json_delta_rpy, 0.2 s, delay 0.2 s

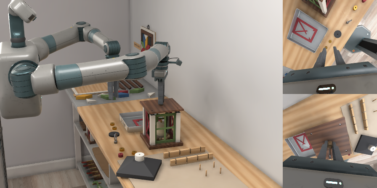R 704 -13 214, 0 0 -100, -44 -90 0, 20. L 510 199 189, 0 0 -100, -76 -65 0, 31. Base. Camera 89 -1940 918, 25 92 -31, 97 -26 -1

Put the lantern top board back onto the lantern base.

{"right": {"position": {"x": 0.0, "y": 0.3, "z": -4.4}, "grip": 0.00}}
